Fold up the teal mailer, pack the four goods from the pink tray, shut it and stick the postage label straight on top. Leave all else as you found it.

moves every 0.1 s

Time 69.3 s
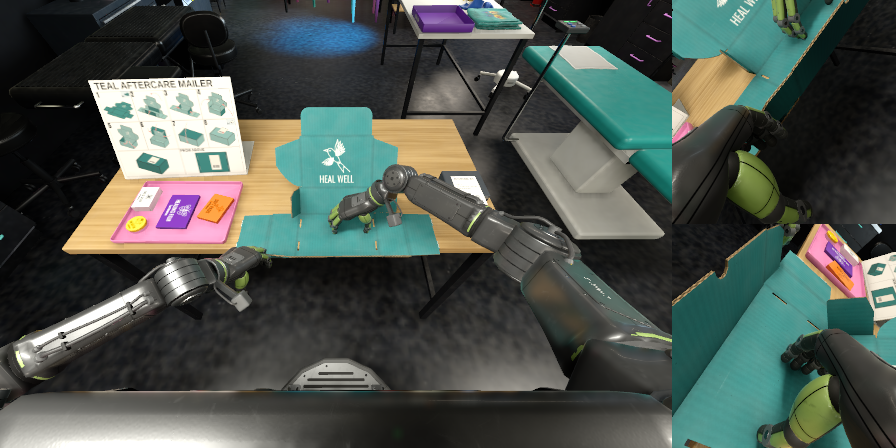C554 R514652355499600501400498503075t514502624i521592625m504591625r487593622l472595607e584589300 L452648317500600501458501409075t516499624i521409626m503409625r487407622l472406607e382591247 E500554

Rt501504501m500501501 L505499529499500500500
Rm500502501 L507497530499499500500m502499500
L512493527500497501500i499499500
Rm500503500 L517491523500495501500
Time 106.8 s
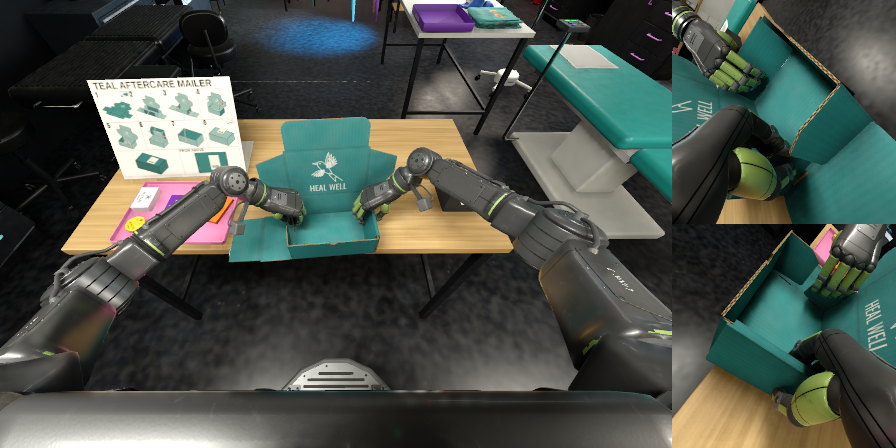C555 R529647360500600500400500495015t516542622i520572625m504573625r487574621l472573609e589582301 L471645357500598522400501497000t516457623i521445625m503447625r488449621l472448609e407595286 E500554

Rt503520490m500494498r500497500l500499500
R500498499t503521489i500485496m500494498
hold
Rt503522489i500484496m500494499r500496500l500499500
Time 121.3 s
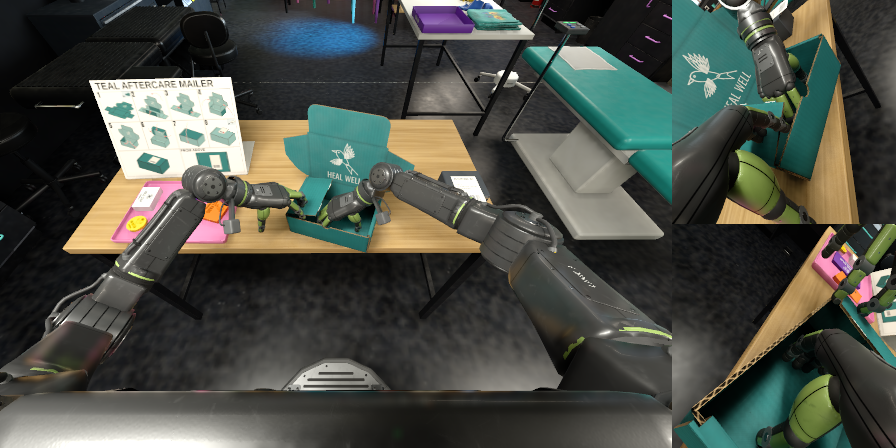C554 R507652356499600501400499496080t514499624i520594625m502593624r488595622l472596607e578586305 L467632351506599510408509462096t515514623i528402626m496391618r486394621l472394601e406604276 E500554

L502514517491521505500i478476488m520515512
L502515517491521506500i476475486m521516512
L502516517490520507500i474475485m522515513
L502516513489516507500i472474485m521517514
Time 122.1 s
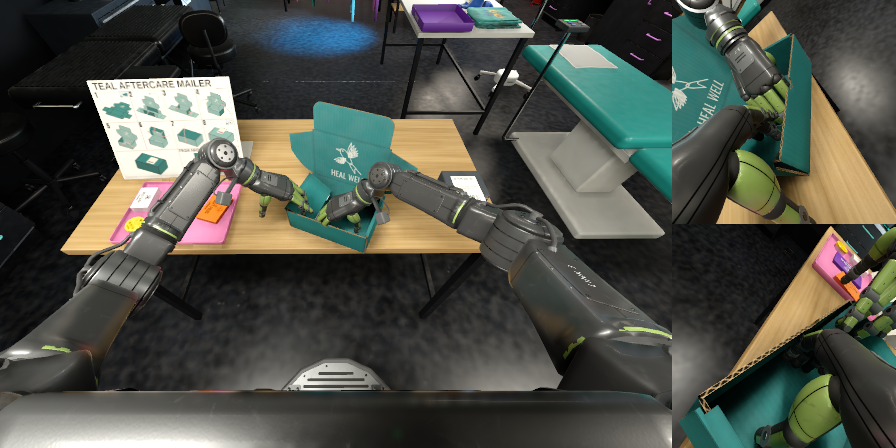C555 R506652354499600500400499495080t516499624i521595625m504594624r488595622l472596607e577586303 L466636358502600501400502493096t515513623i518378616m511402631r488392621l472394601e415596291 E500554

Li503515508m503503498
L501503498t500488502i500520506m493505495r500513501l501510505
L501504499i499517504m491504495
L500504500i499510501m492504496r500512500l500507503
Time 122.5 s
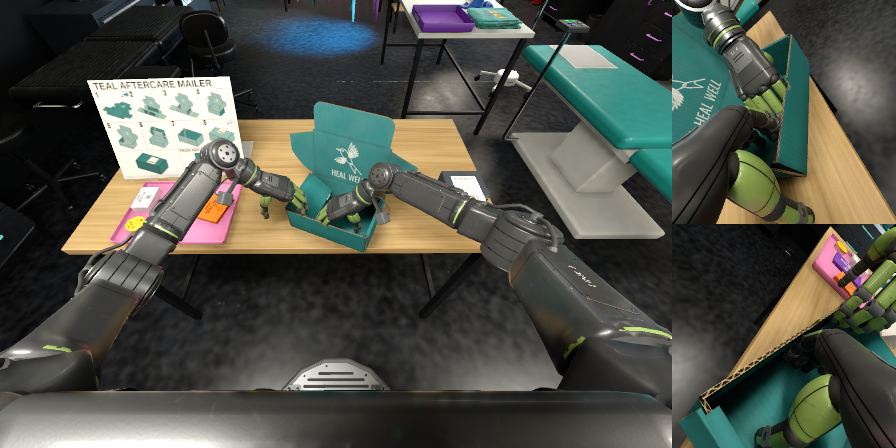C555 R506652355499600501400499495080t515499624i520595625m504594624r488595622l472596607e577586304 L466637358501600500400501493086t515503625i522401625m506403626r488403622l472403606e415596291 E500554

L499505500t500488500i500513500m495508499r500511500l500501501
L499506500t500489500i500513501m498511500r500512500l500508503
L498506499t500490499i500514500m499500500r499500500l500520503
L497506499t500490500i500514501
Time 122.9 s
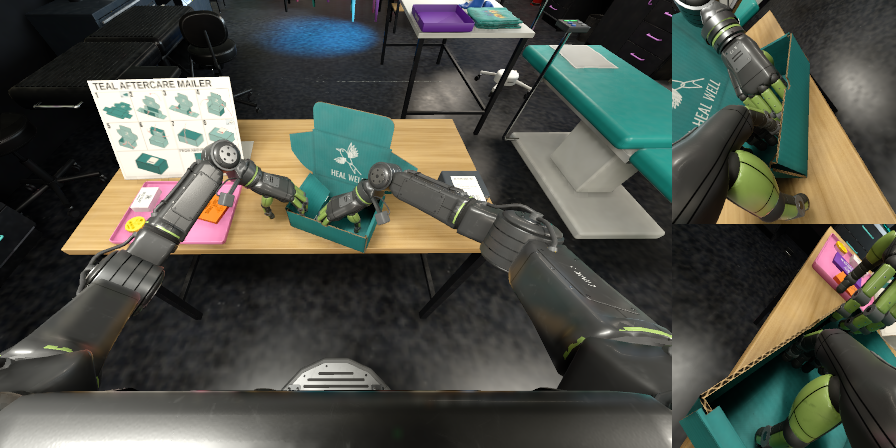C555 R506652355499600501400499495080t515499624i520595625m504594624r488595622l472596607e577586304 L467637358501600500400501493068t515491624i521409625m503408626r488408621l472414609e416596291 E500554

L497507499t500489500i501513500l500511500
L497507499t500490500i500513500m501499500l500497500
L496508498t500491500
L496509498t500492500i501512500
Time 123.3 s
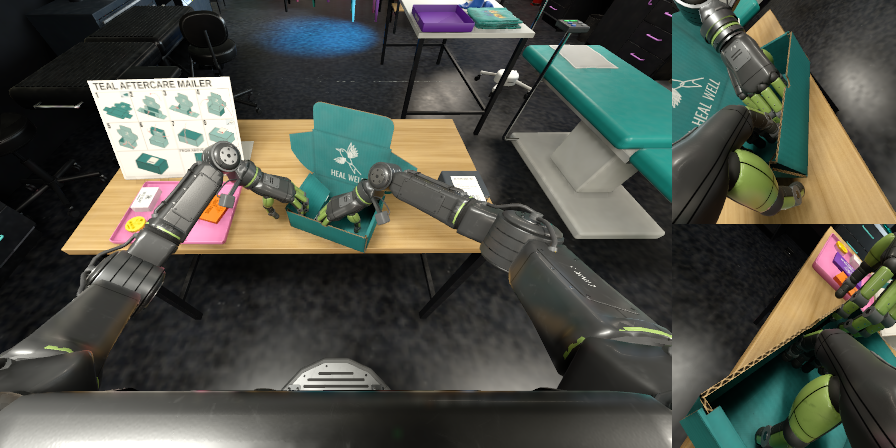C555 R506652355499600501400499495080t515499624i521595625m503594624r488595622l472596607e577586304 L467638358502600501400502493054t515478624i520415625m504404625r487404621l473415609e416597291 E500554

L496510498t500492500i501512500
L497511498t500493500
L496511498t500499500
L496511497t500499500i501511500r500501500
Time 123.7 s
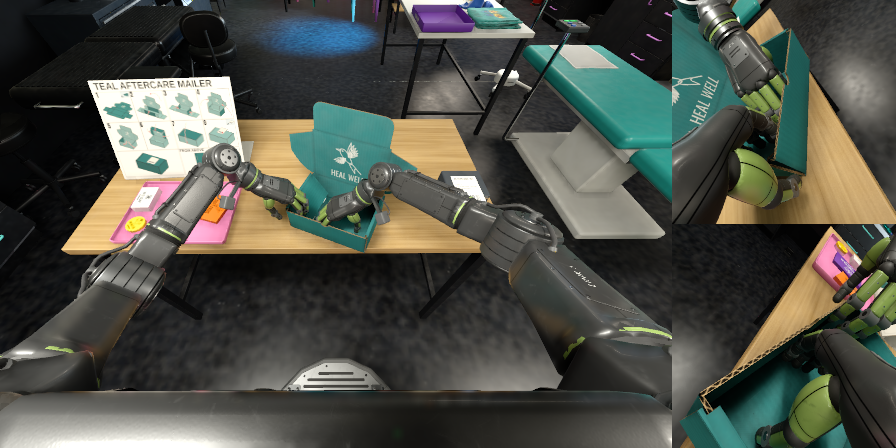C554 R506652355499600501400499495080t515499624i521595625m503594624r488595622l472596607e577586304 L466640359502600501400502493046t515472624i520417626m504404625r487404621l474413608e416597291 E500554

L496511497t500499500i501511500
L496512497i501511500
L496512497l498503501
L495513497i502512499
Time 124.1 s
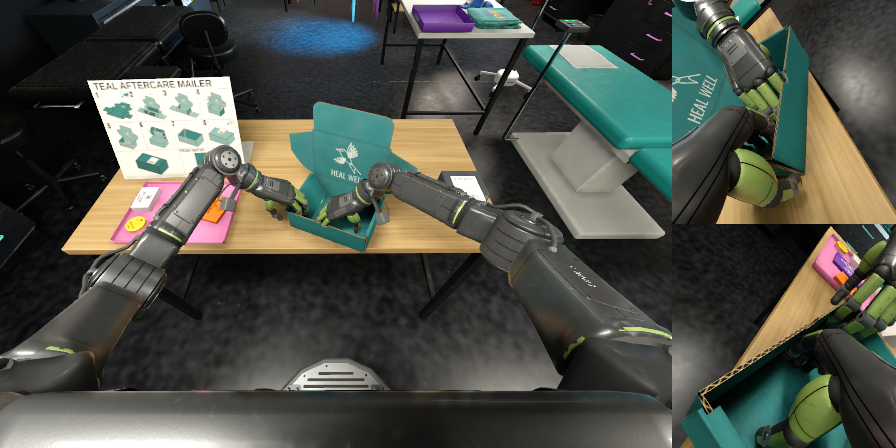C554 R506652355499600501400499495080t515499624i521595625m503594624r488595622l472596607e577586304 L466641359502600502400502493044t515470624i519419626m504404625r487405621l475412608e416598291 E500554

L495513497
L495514496i502513499
L495514496
L495514496t500502500i501506500r500501500
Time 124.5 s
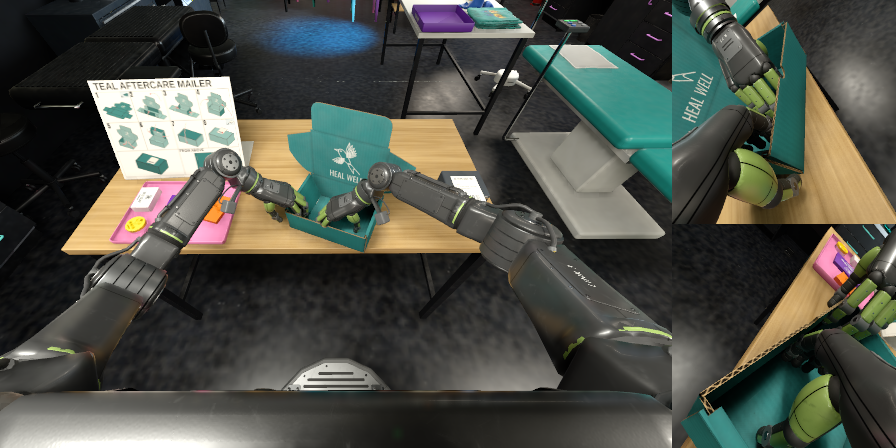C555 R506652354499600500400499495080t514500624i521595625m504595624r488595622l472596607e577586304 L466643359502600501400502493042t515470624i520423626m504404625r487405621l475411608e416598290 E500554

L495512497t501492497i501505499m500503500r500503501
L496511497t502476491i501513497m500509500r500505501l498505502
L496511497t504463482i501522494m500513499r500506500l498507502
L496511496t504469483i501524494m500512499r500506500
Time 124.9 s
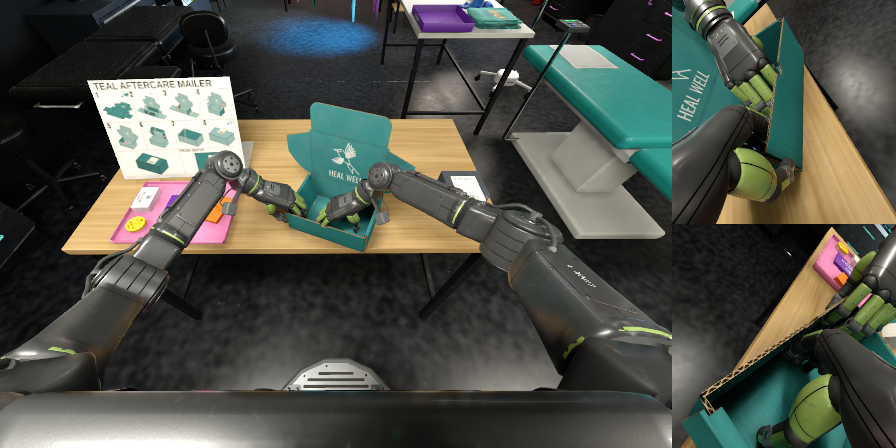C554 R506652354499600501400499495080t514501624i521595625m504596624r488595622l472596607e577586304 L466645359502600502400502493017t518452618i519425624m504415625r487410622l475410608e417598290 E500554

Lt503478487i501524494m500509499r500506500
Lt502478487i501526493r500507500
Lt501477487i501527493m500505499l498507502
Lt501476486m500505499
L495508497m500506499
L494507497
L493506497
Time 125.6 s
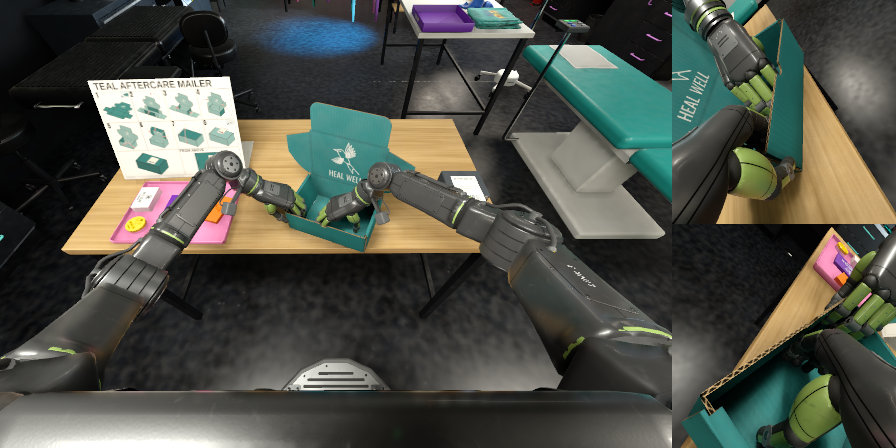C554 R506652354499600500400499495080t514501624i521595625m504596624r488595622l472596607e577586304 L466645359502600502400502494014t518452619i519426625m504419624r487412622l475411608e417598290 E500554

L492505497
L492504497t501475485i501528492
L492503498
L492503498
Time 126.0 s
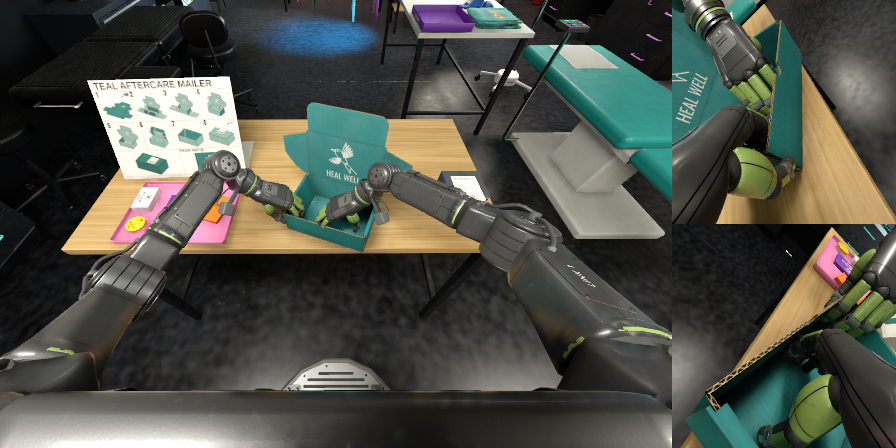C555 R506652354499600500400500495081t513501624i521595625m504598624r488595622l472596607e577586304 L464644358501600501400501494014t519451619i519426625m504418624r487412622l475411608e416598290 E500554

L492502499
L493501499
Lt499475484i501529491m500507499r501506500
hold
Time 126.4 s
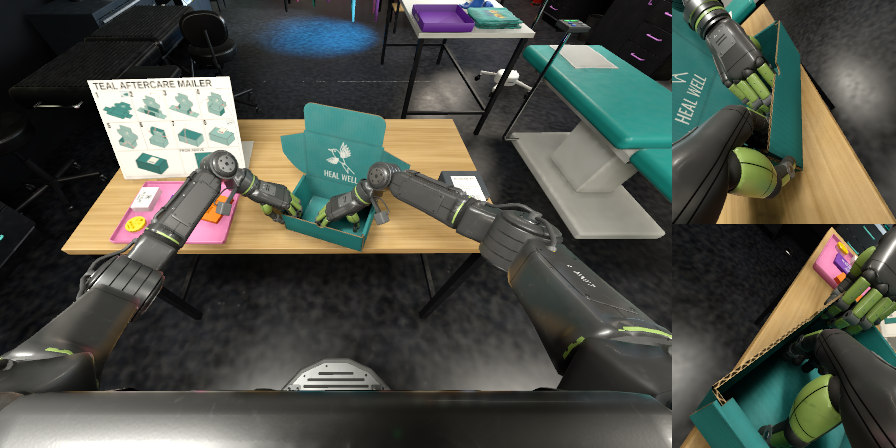C555 R506652354500600501400500495081t514501624i521595625m504598624r488595622l472596607e577586304 L463644358501600501400501494014t519451619i519426625m504419625r488413622l475412609e415598289 E500554

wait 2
L496501500
L496500500
hold
L496499500
hold
Lt498475484i501529491l499505501
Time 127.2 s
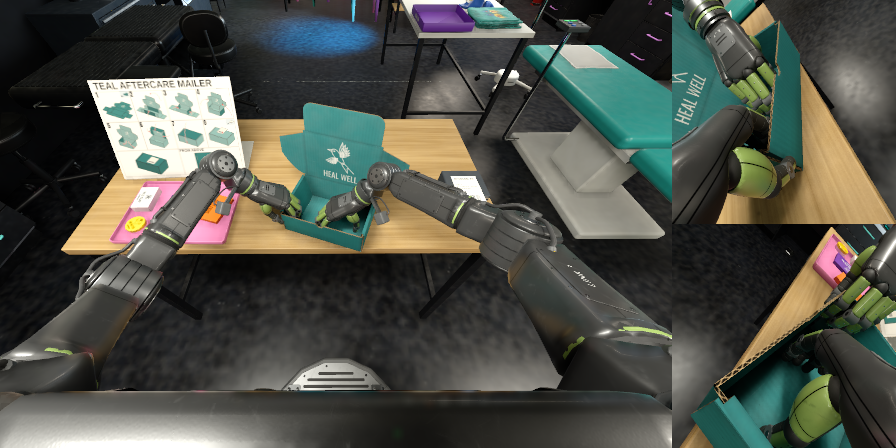C555 R506652354500600501400500495081t514501624i521595625m504598624r488595622l472596607e577586304 L463644358501600500400501494014t519451620i519426625m504419625r488413622l475412609e415598289 E500554

L498498500
L498498500
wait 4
Lt497474484
L499498500
hold
hold
hold
L499498500
hold
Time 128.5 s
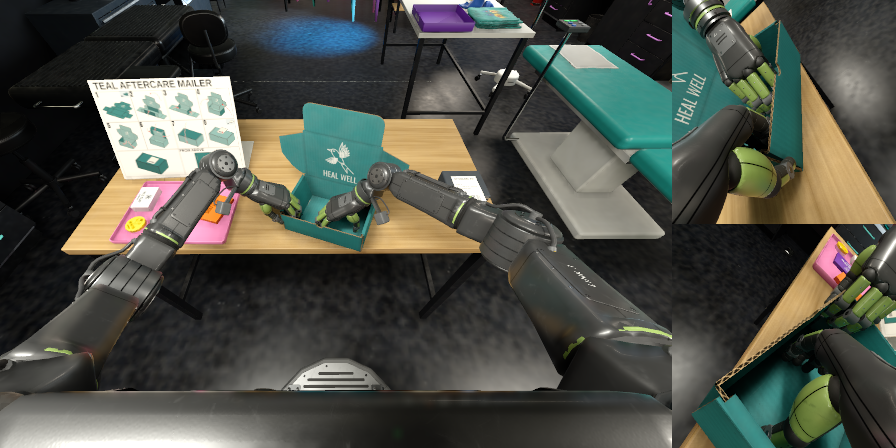C555 R506652354500600501400500495081t514501624i521595625m504598624r488595622l472596607e577586303 L463644357500600500400500493013t518451620i519427626m504420625r488413622l475413609e415598289 E500554

Lt497473483i501529491
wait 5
L499497500
hold
hold
Lt496473482r499505499
hold
hold
R504507496 L499497500
R504507495 L499497498 B502500500
R504507492e503500499 L499497495 B505500500
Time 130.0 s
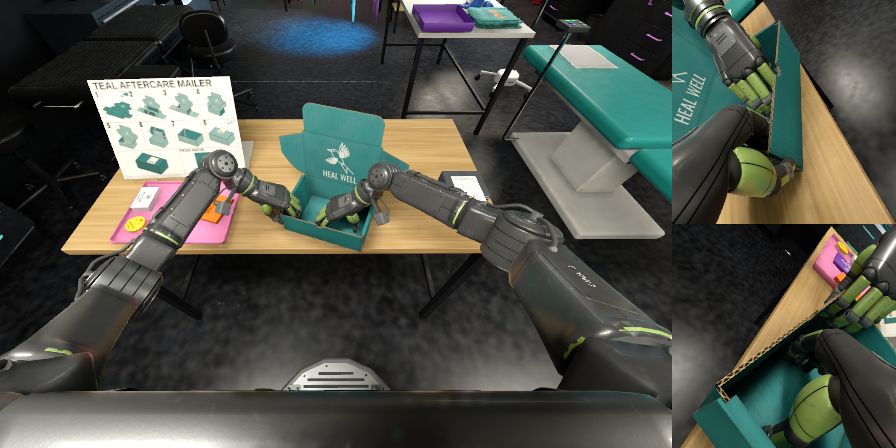C555 R506652354499600501400500495081t513501624i521595625m503598624r488595622l472596607e578586303 L463644357500600500400500493013t518451620i519427626m504420625r487414621l475413609e415598289 E500554

R505507490 L499497493 B508500500
R505507488 L500497492 B510500500
R505507486 L500497489 B511500500
R505507484 L499497487 B513500500
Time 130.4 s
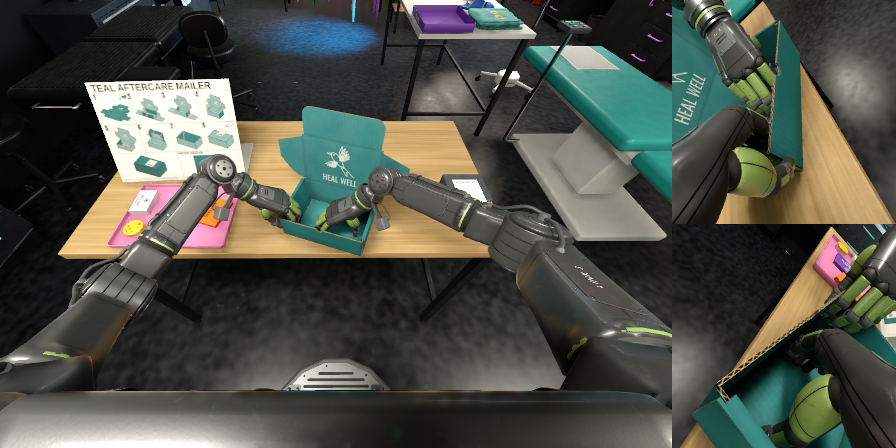C555 R506652350500600501400500495081t513501624i521595625m504598624r488595622l472596607e581586302 L463644353500600500400500493013t518452620i519427626m504420625r487414621l475413609e413599286 E500554

R505507483 L500497486 B514500500
R505507482 L500497485 B515500500
R505507482 L500497485 B515500500
R505507482 L500497485 B516500500
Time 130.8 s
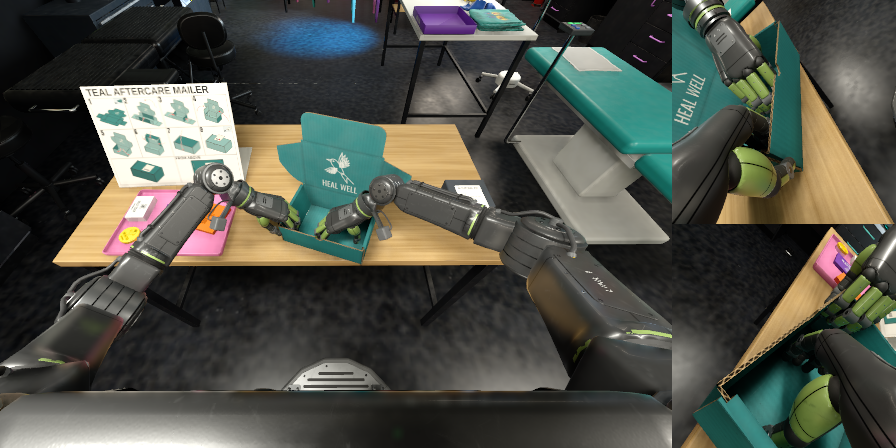C555 R506652343499600501400500495081t513501624i521595625m503598624r488595622l472596607e585586300 L463644347500600500400500493013t518452620i519427626m504420625r487414621l475413609e409601281 E500554

R505507482 L500497485 B515500500
R505507484 L500497486t495472481m500505499r500506500l500504501 B514500500
R505507485 L500497488 B512500500
R505507486 L500498489 B511500500
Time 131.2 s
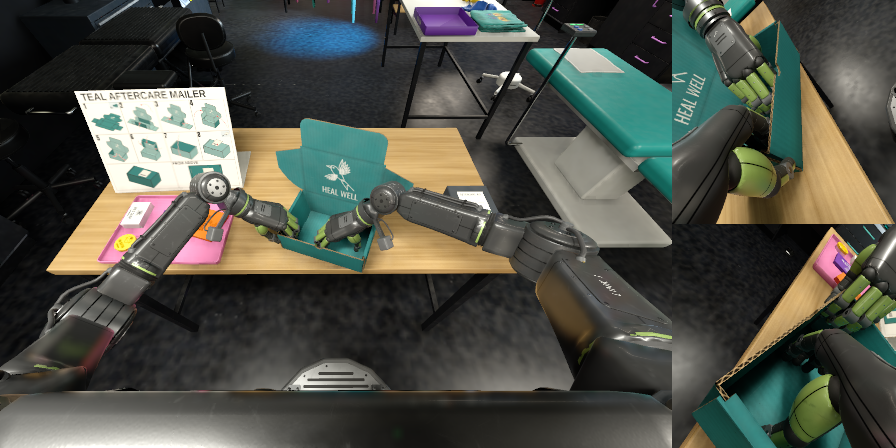C555 R506652337499600500400499495081t514501624i521595625m504598624r488595622l472596607e589587298 L463644340500600500400500493013t517452620i519427626m504420625r487414622l475413609e406602276 E500554

R505507488 L500498491 B509500500
R505507491 L500497494 B507500500
R505507494 L500497496 B504500500
hold
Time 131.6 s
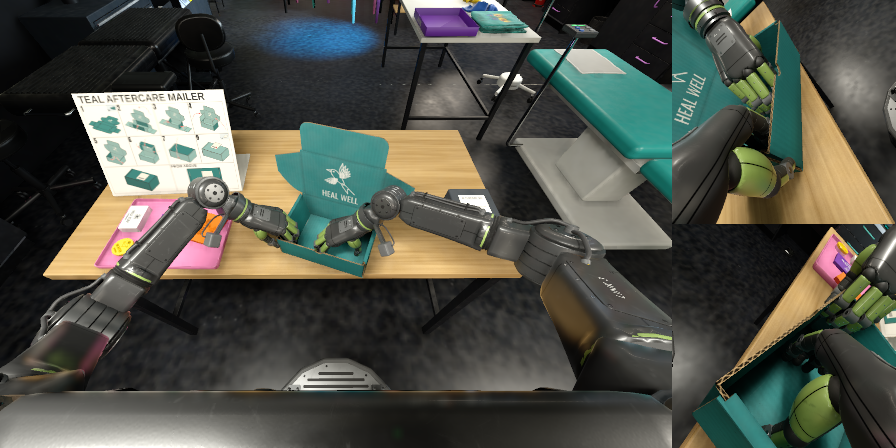C555 R506652334499600500400500495081t514501624i521595625m504598624r488595622l472596607e590587297 L463644337500600500400500493013t517452620i519427626m504420625r487414622l475413609e404603274 E500554

R505507497
hold
hold
hold
R500502499500500500500 L500499499t496485492i501515497m500502500r500503500l500502500
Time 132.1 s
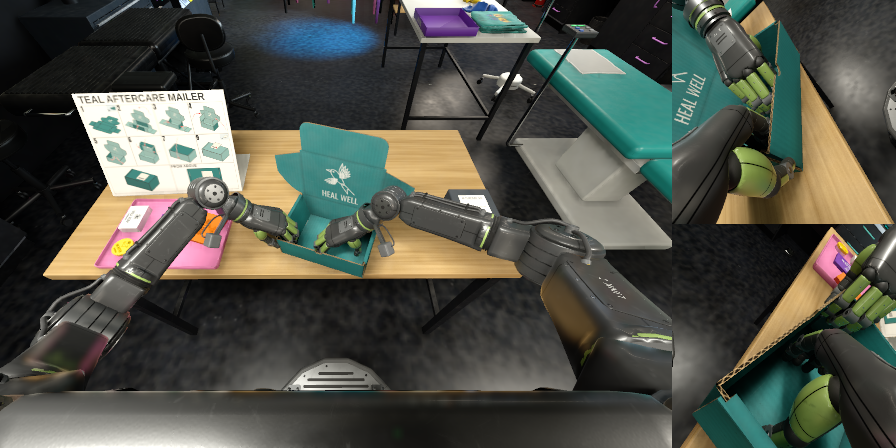C555 R506652334499600500400500495080t514501624i521595625m504598624r488595622l472596607e590587298 L463644337500600500400500493013t517451620i519427626m504420625r487414622l475413609e404603274 E500554

R500504499 Lt499500500i500501500m500501500r500501500l499500500
Lt500502500i500498500m500498500r500498500l501500501
R503504499 Lt500504500i500496500m500496500r500496500l500493499
Lt499518502i501492500m500491500r500491500l499493498
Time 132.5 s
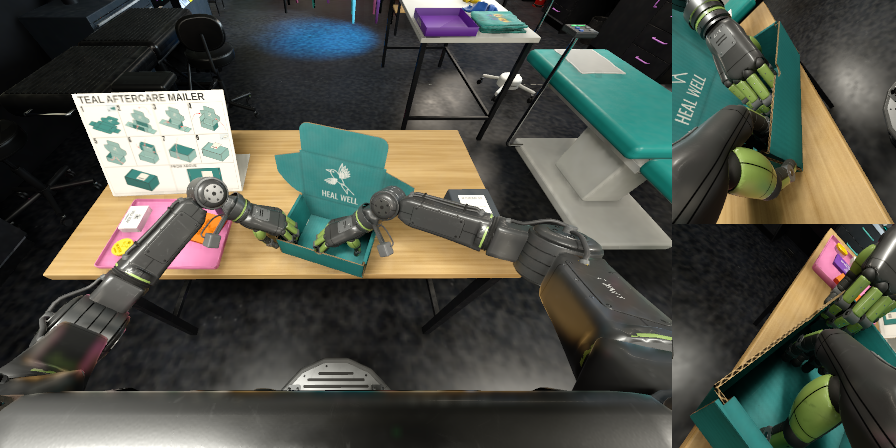C555 R505652334499600501400499495081t514499624i521594625m504596625r488595622l472596607e590587298 L462644337500600500400500493022t518456621i518422626m504416625r488410622l475407608e404603274 E500554

L501500500t498529503i502493499m500491500r500492500l498495498
Lt498524503i502495499m500492500r500496500l498497499
Li503498499m500498500r500503500l497498499
Li503500500m500502500
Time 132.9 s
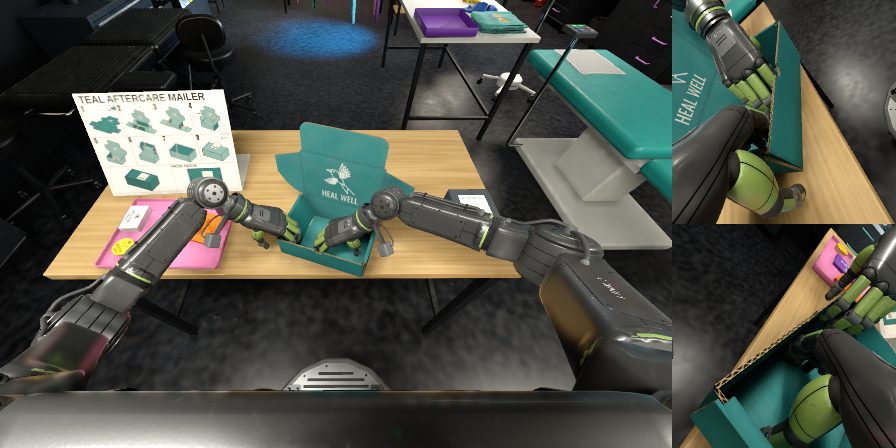C555 R505652335499600501400499495081t514499624i521594625m504596625r488595622l472596607e590587298 L463644338500600500400500493056t515482624i521415625m504408625r488405622l473405607e404603274 E500554

Lm500506500r500505500l498499500
Li501501500m500508500r500505500
Lt500501500i501502500m500507500
Lm500507500r500504500l500501501
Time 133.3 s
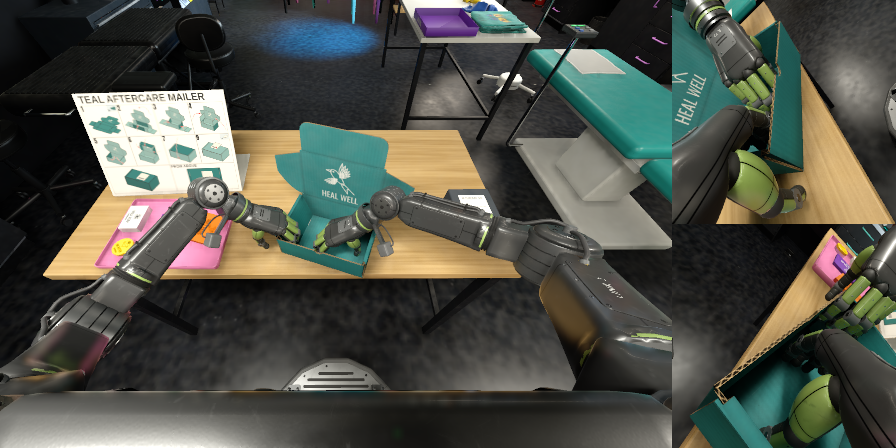C555 R505652335499600501400499495081t514499624i521594625m504596625r488595622l472596607e590587298 L463644338500600500400500493053t515483624i522416625m504414625r488409621l471404607e405603274 E500554

Li500502501l501505502
Li500502501m499505500l501507502
Lm499505500l500505501
Li500502500r499500500
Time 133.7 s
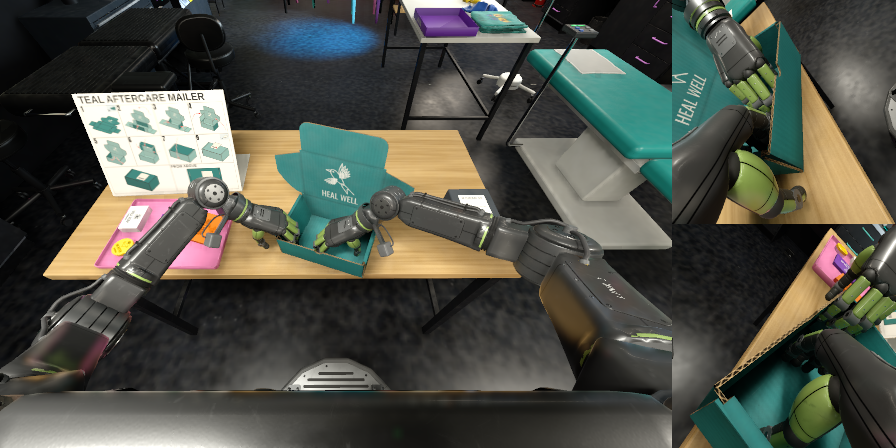C555 R505652335499600501400499495081t514499624i521594625m504596625r488595622l472596607e590587298 L463644338500600500400500493051t515484624i522417626m504417626r488411621l472410608e405603274 E500554

Li500502500r500499500l500504501
Lr500501500l500506501
Li500503500r500504500
Lr500507500l500505501
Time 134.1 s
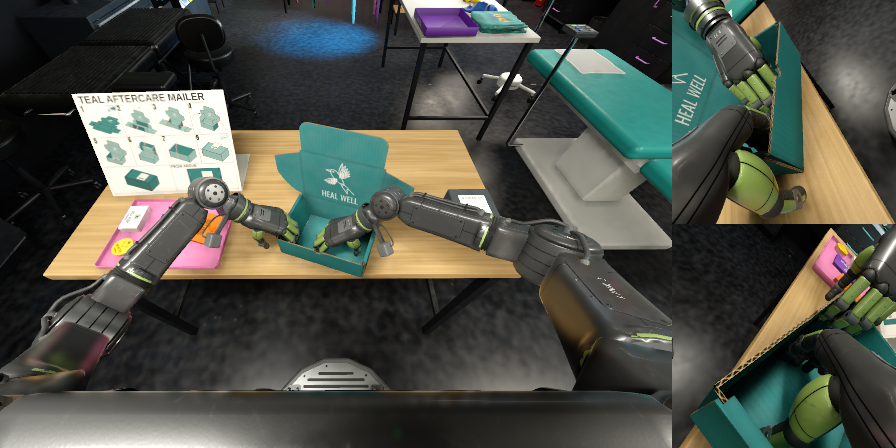C555 R505652335499600501400499495081t514499624i521594625m504597625r488595622l472596607e590587298 L463644338500600500400500493050t515484624i521418626m503419626r487413621l472413609e405603274 E500554

Lr500509500l501505501
L499499501500501501500i500502500m501500499r500509500
L502500509500506501500m501498500r500508500
L505500517500510500500m500498500r500508500
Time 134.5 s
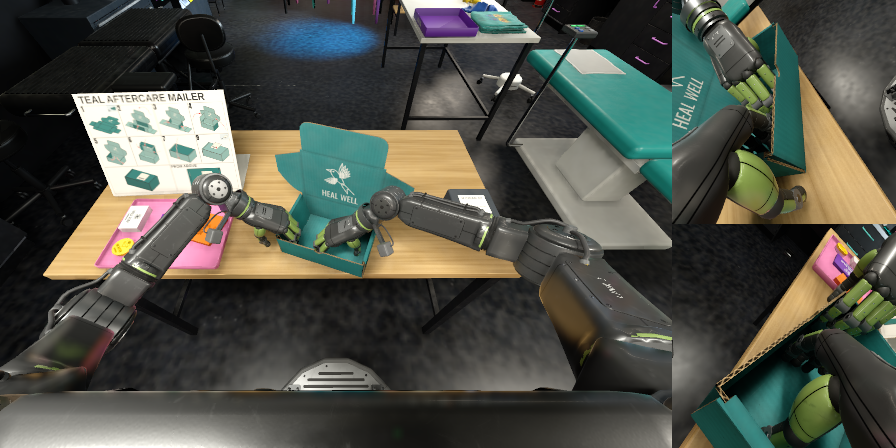C554 R505652335499600501400499495081t514500624i521594625m503596625r488595622l472596607e590587298 L464644340500600500400500500049t515484624i521420626m504419625r488419622l473417610e406603277 E500554

L507500522500511500500m500501500r500508500
L508500523500511500500i500503500m500504500l499499500
L508500522501510500500m500504500l499500500
L508501522501509500500r499505499l499503500
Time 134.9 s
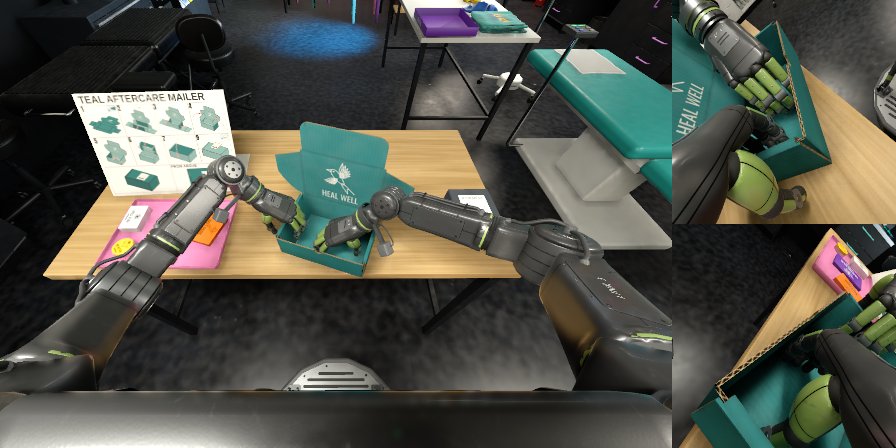C555 R505652335499600501400499495081t514500624i521594625m504596625r488595622l472596607e590587298 L467645349500600500401500516046t515484624i521422626m504422625r488423622l473417610e415599288 E500554

L509502521501508500500l500503500
L509502521500508501500r499503499
L508502521500508501500
L508501519501507500500r500501500
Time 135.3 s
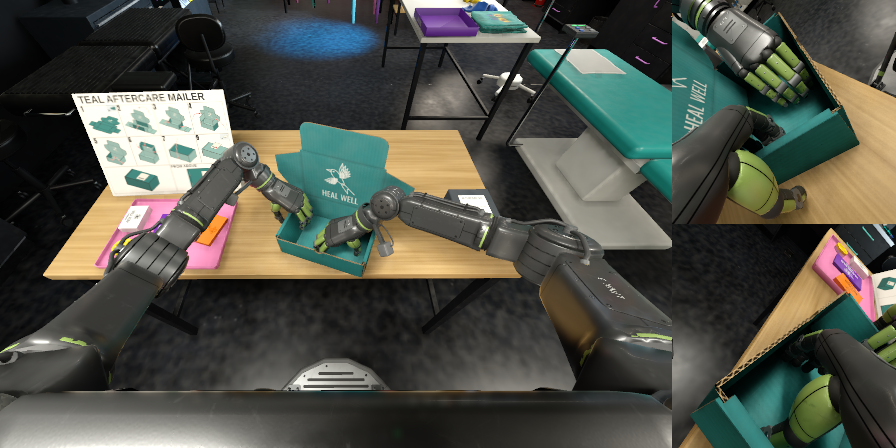C555 R505652334499600501400499495081t514500624i521594625m504596625r488595622l472596607e590587297 L471646358500600499404500528046t515484624i521423626m504423625r487425621l473420610e426594298 E500554

L505500510501504500500r501500500
Lr501499500
Lr500499500
Lt500493500i500508500m500507500r500501500l500505500
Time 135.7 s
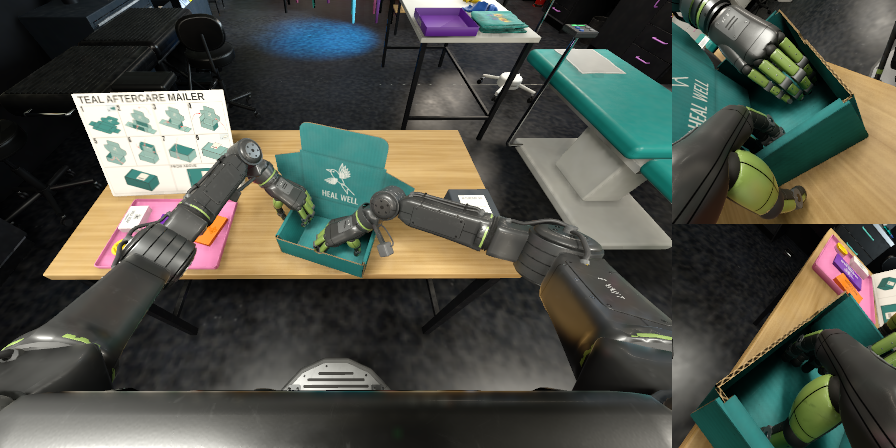C555 R505652334499600501400499495081t514500624i521594625m504596625r488595622l472596607e590587297 L471646360500600500405500530046t515483624i521423626m504422625r488424621l473420610e429591301 E500554

Lt500488500i500513500m500506500r500500501l500510500
L500499500t500488500i500500499m500499500l500510499
Lt500497499i500503499m500500499r500501500l500505499
Lt501487495i499510497m500505498r500503499l500501500
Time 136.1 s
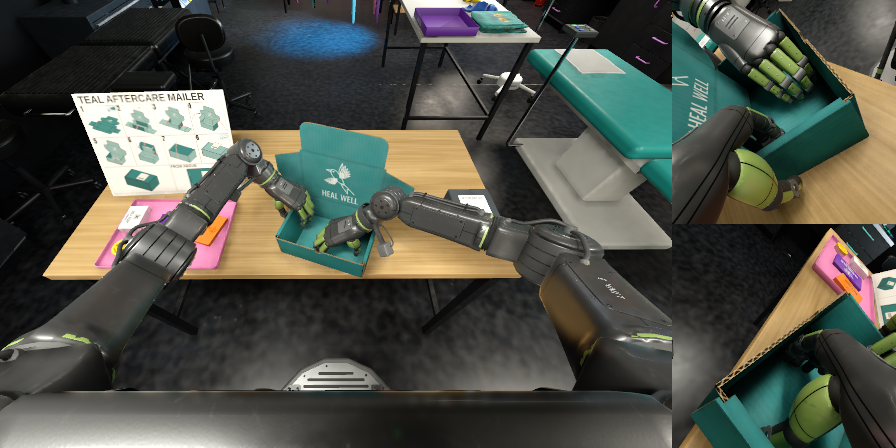C555 R505652334499600501400499495081t514500624i521594625m504596625r488595622l472596607e590587297 L471646360500600500405500530031t515472624i521427625m504426625r488425622l473430609e429591301 E500554

L500499499t503473488i499520494m500511497r500505499l500502500
Lt504466484i499524493m500511497r500506499
Lt503475487i499521493r500505499
Lt504473486i499523492m501511497r500505499l500502500
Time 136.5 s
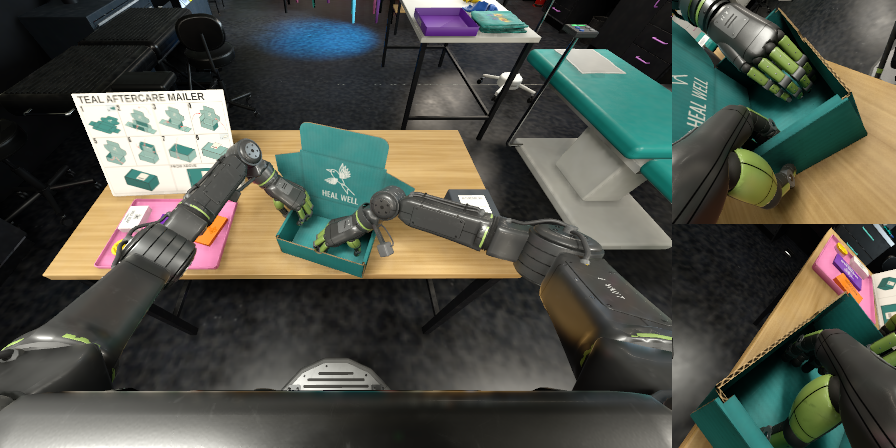C555 R505652334499600500400499495081t515499624i521594625m504596624r488595622l472596607e590587297 L471647360500600500405500530004t516456618i521438623m504436622r488431620l473432609e429591300 E500554

Lt504474487i499522493m501510498r500504500
Lt504478489i500519494l500502500
Lt503480491i500518495m500507499r500502500
Lt502485494i499514496m500505499
Lt501492497i499509497m499503500
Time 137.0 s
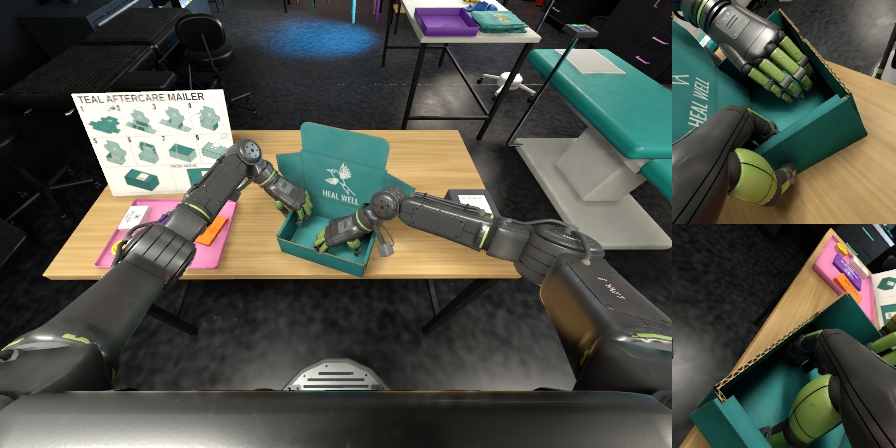C555 R505652334499600501400499495081t515499624i521594625m504596625r488595622l472596607e590587297 L471646360500600500405500530004t516458621i521439625m505438624r488435620l473434609e429591301 E500554

Lt501497499i499506498m499501500r500500501
Lt501502501i500503499m500499500r500499501
Lt500504501i500501499
Lt501490496i500506498m500501499r500502500
